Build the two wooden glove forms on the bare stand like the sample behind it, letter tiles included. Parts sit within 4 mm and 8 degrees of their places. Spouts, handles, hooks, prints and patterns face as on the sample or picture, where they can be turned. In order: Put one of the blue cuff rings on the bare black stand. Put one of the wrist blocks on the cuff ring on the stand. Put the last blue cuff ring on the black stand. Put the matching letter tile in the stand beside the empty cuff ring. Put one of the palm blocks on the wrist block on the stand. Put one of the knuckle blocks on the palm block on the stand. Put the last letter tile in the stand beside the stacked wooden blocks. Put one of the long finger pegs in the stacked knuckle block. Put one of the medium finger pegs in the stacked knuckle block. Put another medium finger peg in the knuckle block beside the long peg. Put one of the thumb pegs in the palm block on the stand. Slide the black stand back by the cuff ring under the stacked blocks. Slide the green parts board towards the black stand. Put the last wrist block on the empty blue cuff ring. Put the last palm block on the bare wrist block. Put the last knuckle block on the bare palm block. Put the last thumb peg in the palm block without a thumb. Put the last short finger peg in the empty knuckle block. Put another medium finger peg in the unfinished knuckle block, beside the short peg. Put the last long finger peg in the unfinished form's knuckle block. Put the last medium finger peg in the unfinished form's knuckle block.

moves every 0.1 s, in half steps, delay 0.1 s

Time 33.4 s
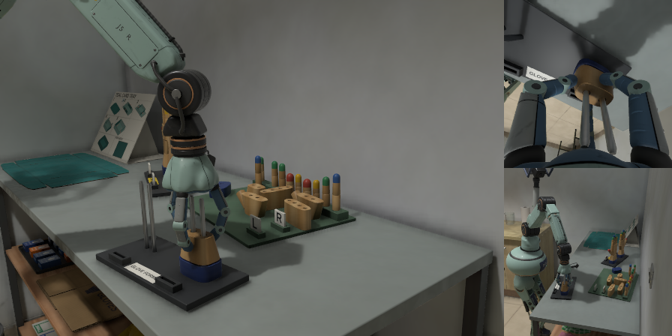C512 R472571436500600500571500430040t500473645i525513646m475513646e409448444

hold
Rt500502499i494499498m505499498
Rt500501500i499500500m500500501
Rt500498500i502501500m498501500
Rt500496500i503502500m497502500
R500502500t500495500i504503500m496503500
hold
Rt500497500
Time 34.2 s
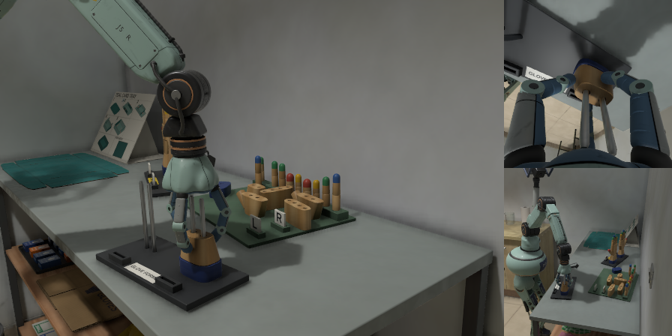C512 R472571436500600500571500430047t500470645i529515646m472515646e409448444

Rt500498501i501501500m498501500
R500490500t500497501i500501500m499501500
R500474500i500501500m499501500
R500456500
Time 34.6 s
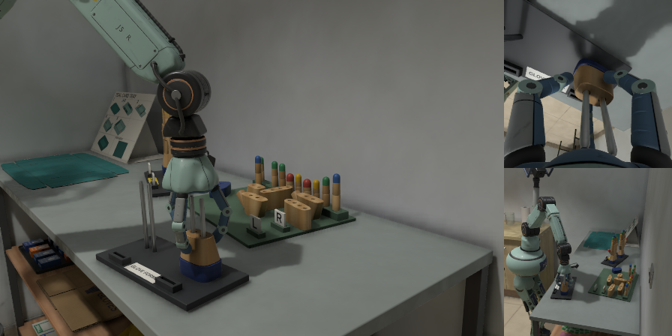C512 R472570436500600500571500430053t500466646i531517646m470517646e408448444

R500440500
R500430500
R500428500
R500428502
